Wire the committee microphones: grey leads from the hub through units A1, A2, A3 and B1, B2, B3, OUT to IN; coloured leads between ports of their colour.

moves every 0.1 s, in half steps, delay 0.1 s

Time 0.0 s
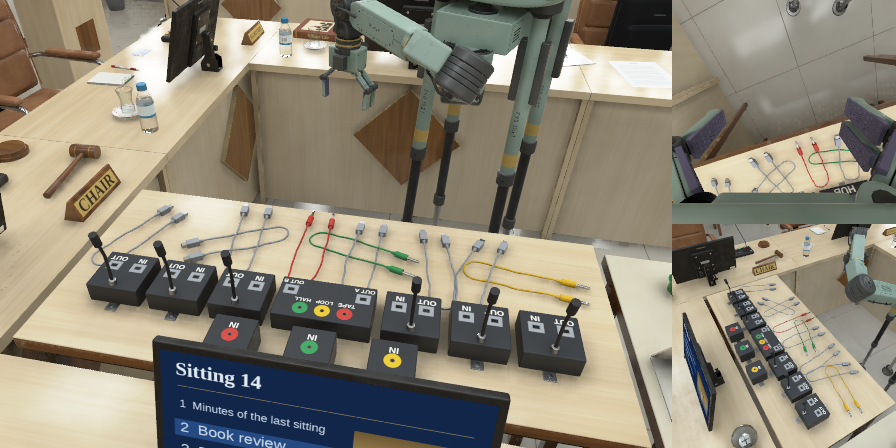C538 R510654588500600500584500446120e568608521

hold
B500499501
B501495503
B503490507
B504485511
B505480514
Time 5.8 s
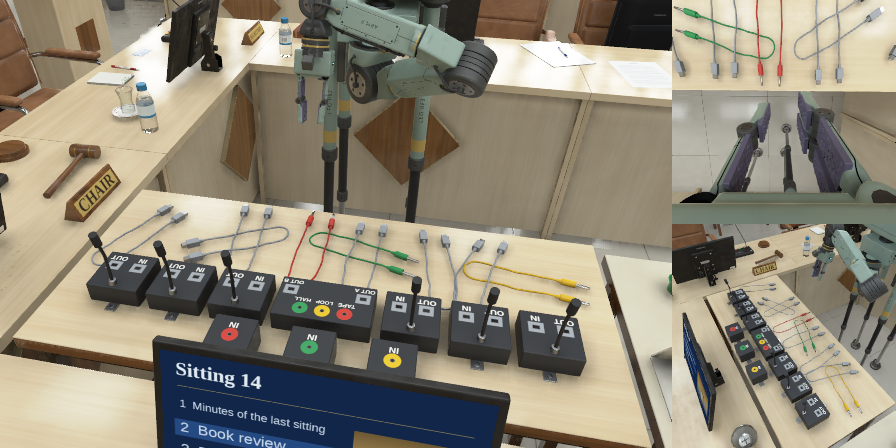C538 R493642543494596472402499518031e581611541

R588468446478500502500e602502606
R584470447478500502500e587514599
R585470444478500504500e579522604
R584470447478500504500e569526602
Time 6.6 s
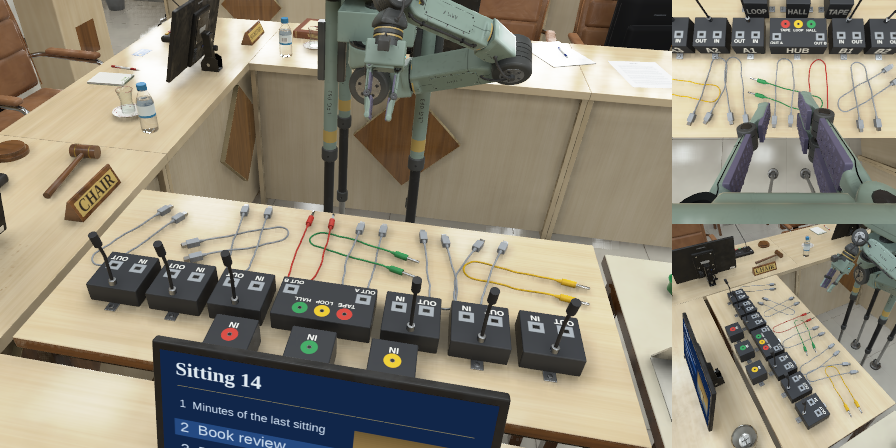C538 R532628519489581442402500519031e611624579

R553480465484500503500
R538486477488498501500
R519494488
hold
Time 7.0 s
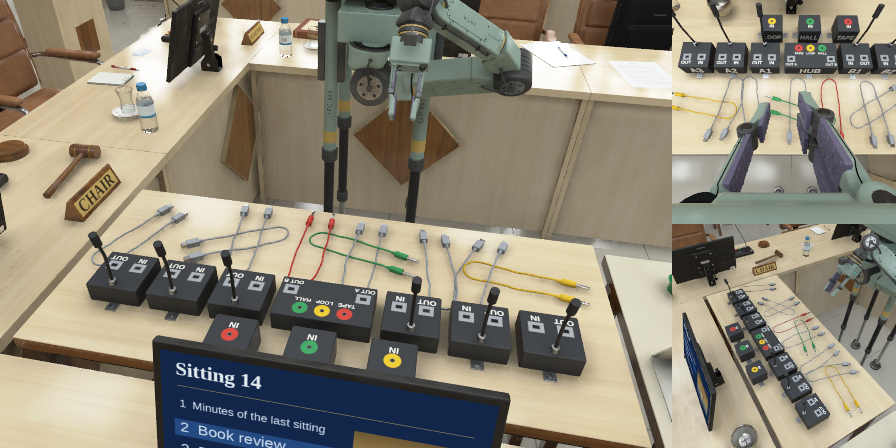C538 R538626515488577437402500519031e614631583

hold
hold
R500502500
R500510500e500510498
R500522500e500524498
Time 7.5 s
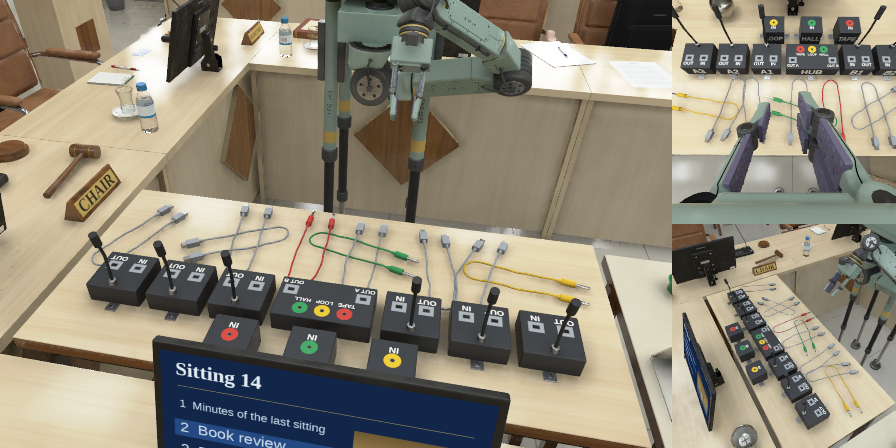C538 R539626515488577437402500518031e614631583

R498534500e500534498
R500542498e500540500
R500550500e502548502
R500552500e502550502
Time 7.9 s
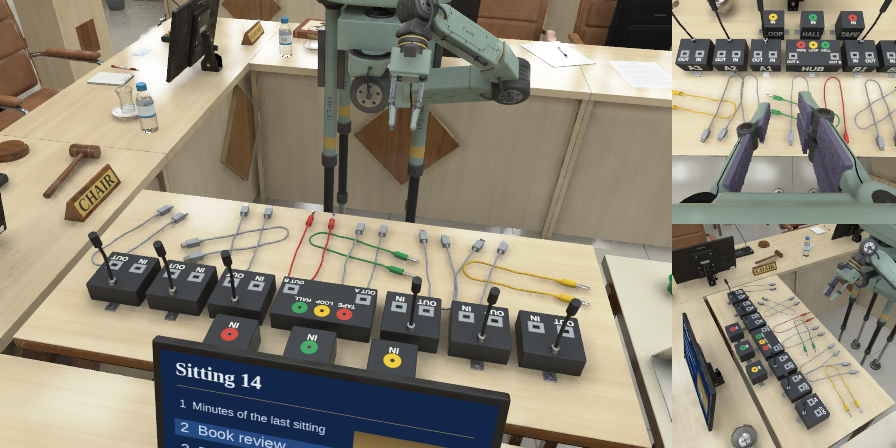C538 R538634514488577437402500518031e614640583

R500544500e500542502
R500540500e500542500
R500544500e500546500
R500544500e500544500
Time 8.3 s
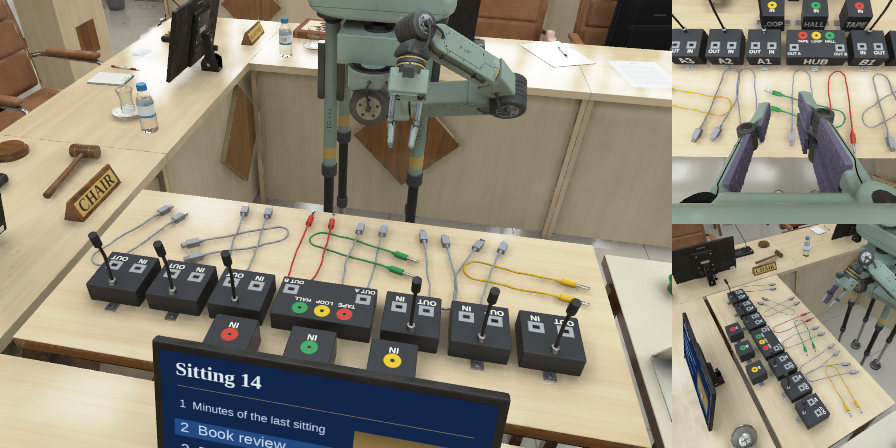C538 R538644514488577437402500518031e614650583

R500544500e500544500
R500546500e500546500
R500546500e500546500
R500544500e500544500
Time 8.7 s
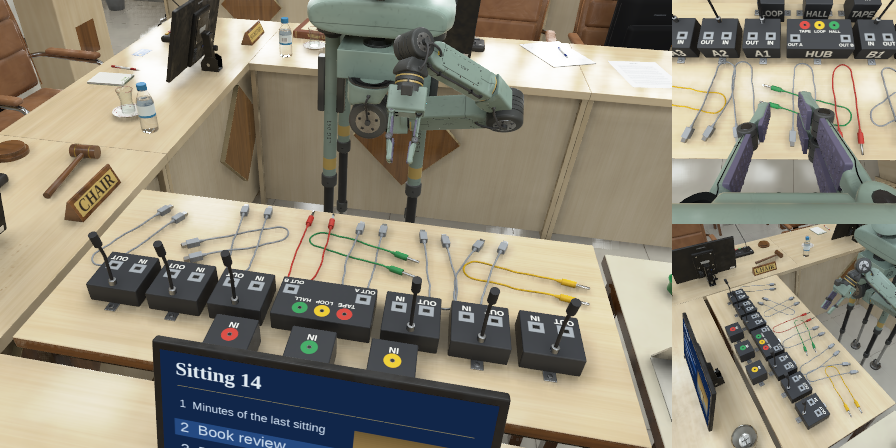C538 R538656514488577437402500518031e614660583

R500544500e500544500
R500544500e500544500
R500544500e500544500
R500540500e500542500
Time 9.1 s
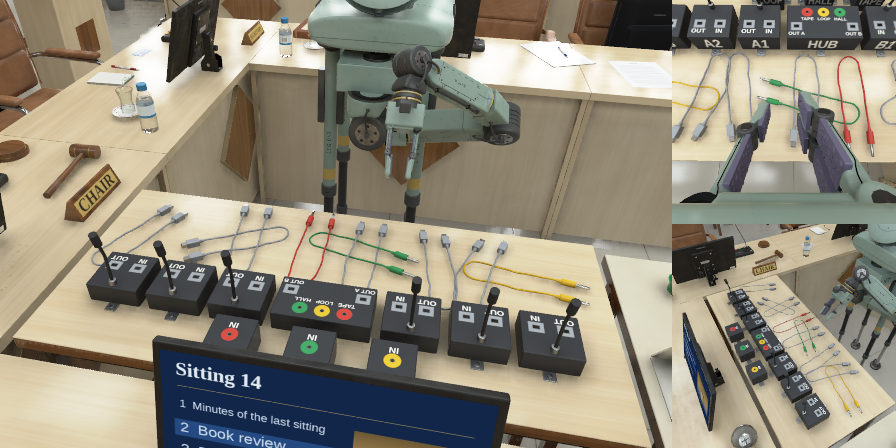C538 R538665514488577437402500518031e614670583

R500538500e500540500
R500532500e498536498
R500520500e498522498
R500510500
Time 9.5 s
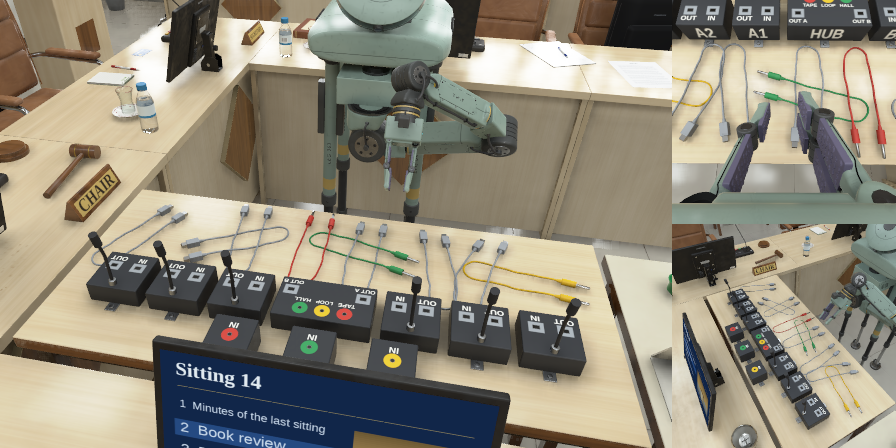C538 R538672514488577437402500518031e614677582

hold
hold
hold
hold
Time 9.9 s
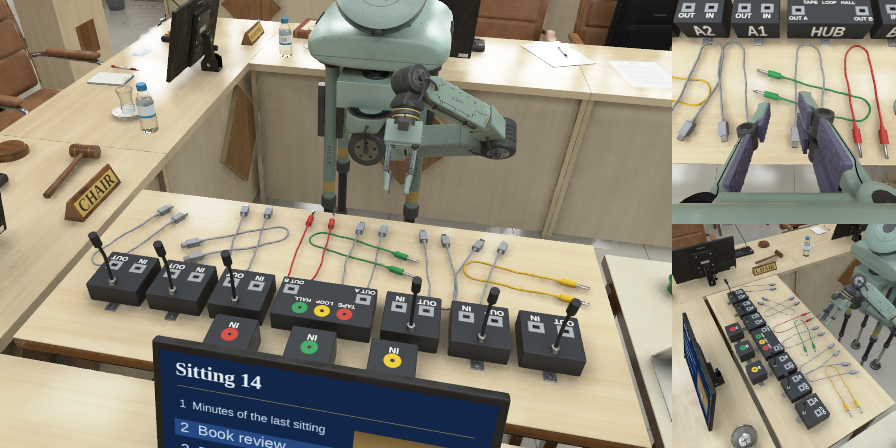C538 R538672514488577437402500518031e614677583

R488504505506500499497
R475508508514500497500e490456495
R461510511520498496500e482426502
R451510514524498496500e473422484
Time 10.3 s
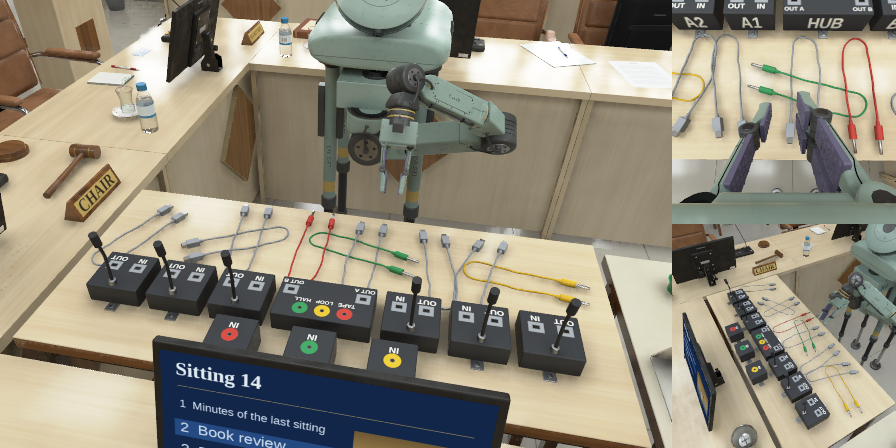C538 R533673516490582444402500518028e612668582

R443514517528498496500
R437518518532498495500
R437518518534498495500e450448436
R435518520534498495500e446460428
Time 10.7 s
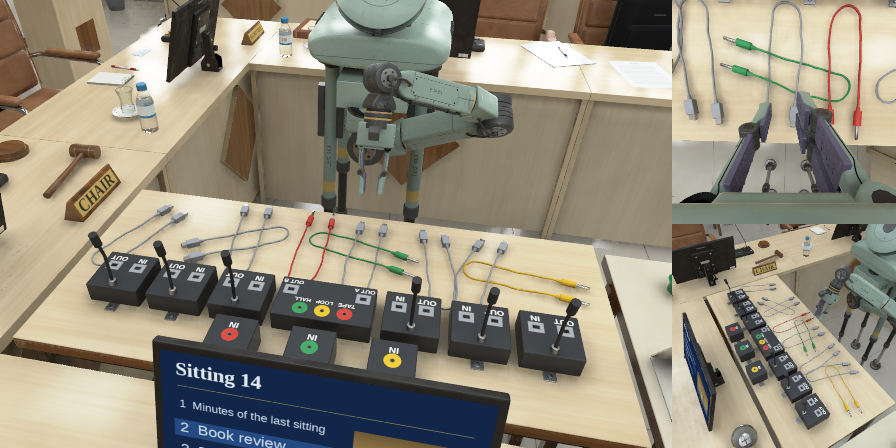C538 R521677520494593464401500516028e602654571

R435520520534498495500e444464435
R437520519534498495500
R443518517530498495500
R451518516526498496500e455492446
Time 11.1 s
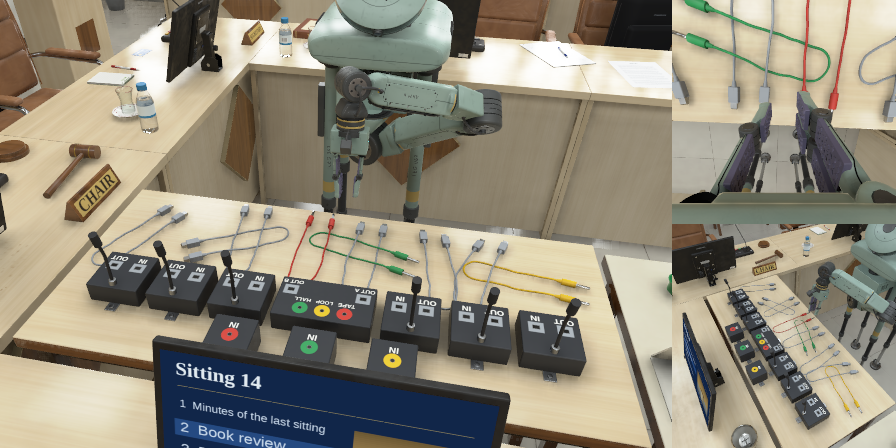C538 R507681524499599488401500514028e590646559

R463514511520498498500e466504453
R473510508514500499500
R486504505506500499500
hold
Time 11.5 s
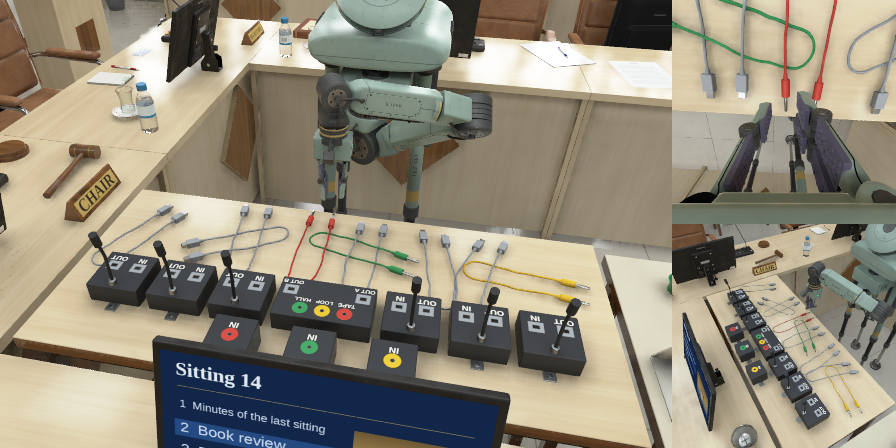C538 R501683526500600498401501514028e584646552

hold
hold
R499516492506500499500
R499534484512498499500
R498552480516498499500
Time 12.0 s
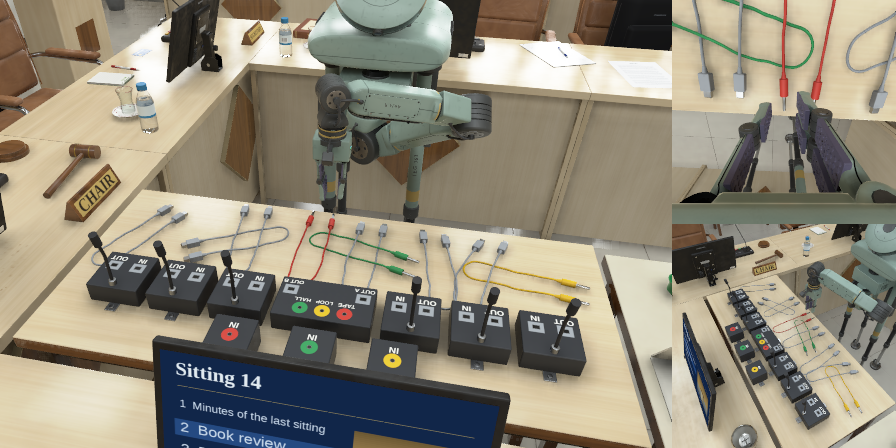C538 R501687524501600503401500513028e584648550

R498562480518498498500
R499566484514498499500
R499562492510500499500
R502550498
